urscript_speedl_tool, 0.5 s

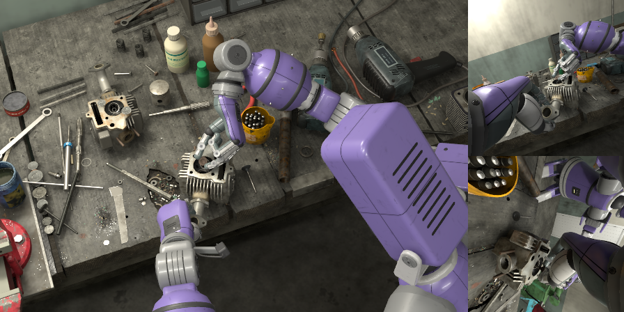R -116 1358 907, -70 50 -50, 67 24 -70, 7, tips 15 31 125, 15 62 126, 6 44 68, -10 39 61. L -140 1383 772, 19 90 40, 39 30 -87, 26, tips 15 -24 124, 21 -65 125, 4 -64 125, -12 -61 122. Camera 1464, -3 83 56, 100 4 0

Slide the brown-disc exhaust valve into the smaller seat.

speedl(in_tool([0.000, 0.000, 0.000, 0.00, 0.00, 0.00]), a=5) # right
rq_move(221) # right
set_thumb([0.000, -0.014, 0.001]) # right
set_index([-0.002, 0.014, 0.001]) # right
set_middle([0.000, 0.000, 0.000]) # right
set_ring([0.000, 0.002, 0.000]) # right
speedl(in_tool([0.000, 0.000, 0.000, 0.00, 0.00, 0.00]), a=5) # left
rq_move(226) # left
set_thumb([0.000, 0.000, 0.000]) # left
set_index([0.000, 0.000, 0.000]) # left
set_middle([0.000, 0.000, 0.000]) # left
set_ring([0.000, 0.000, 0.000]) # left
